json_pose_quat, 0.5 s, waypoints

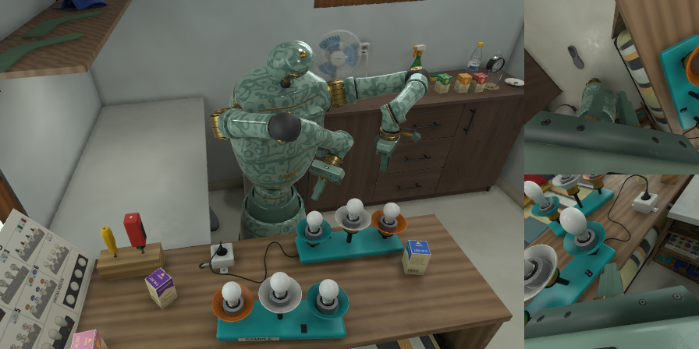R 429 -62 131, 35 -70 -63, -89 -46 0, 0. L 443 229 167, 5 1 -100, 47 -88 2, 24. Base. Camera 1179 -632 949, -71 35 -61, 46 89 -3
{"right": {"position": [0.429, -0.062, 0.131], "rotation": [0.227, 0.770, -0.470, 0.368], "gripper": 0.000}, "left": {"position": [0.443, 0.229, 0.167], "rotation": [0.002, 0.969, 0.244, 0.027], "gripper": 0.024}, "base": [0.000, 0.000, 0.000]}

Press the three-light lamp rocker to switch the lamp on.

{"right": {"position": [0.506, -0.056, 0.085], "rotation": [0.188, 0.801, -0.314, 0.475]}, "left": {"position": [0.435, 0.239, 0.162], "rotation": [0.006, 0.970, 0.244, -0.004]}}
